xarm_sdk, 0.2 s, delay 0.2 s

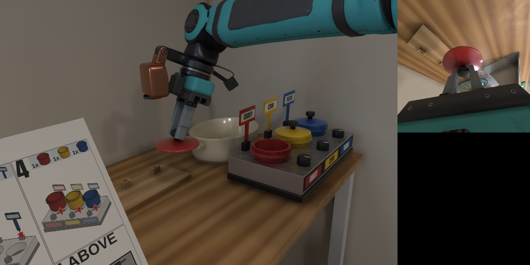R 550 -312 172, 28 26 -93, -68 73 0, 25. Camera 323 288 380, 27 -91 -31, -96 -27 -4
arm.set_servo_cartesian([550.0, -312.2, 172.1, -179.8, 22.3, -137.0])
arm.set_gripper_position(190)

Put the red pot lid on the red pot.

arm.set_servo_cartesian([445.6, -364.9, 174.4, -179.9, 21.8, -135.8])
arm.set_gripper_position(98)
